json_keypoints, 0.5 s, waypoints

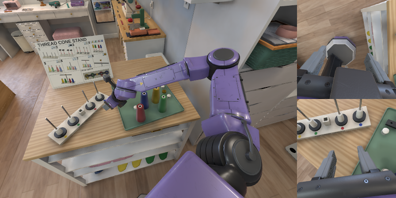R 556 -196 137, 59 19 -78, 31 -95 0, 51. L 427 278 228, 0 0 -100, 56 -83 0, 94. Base. Camera 109 -53 641, 50 -45 -74, -67 -74 0
{"right": {"points": [484.8, -218.9, 230.6, 544.8, -162.1, 136.5, 566.9, -230.0, 136.7]}, "left": {"points": [426.8, 277.7, 347.8, 459.1, 230.9, 227.7, 394.8, 325.0, 227.8]}, "base": [0.0, 0.0, 0.000]}

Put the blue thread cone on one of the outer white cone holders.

{"right": {"points": [435.4, -405.7, 242.7, 494.1, -345.0, 148.6, 518.5, -420.5, 148.7]}, "left": {"points": [426.7, 277.5, 347.8, 459.1, 230.9, 227.7, 394.8, 325.0, 227.9]}, "base": [-0.1, 0.0, 0.000]}
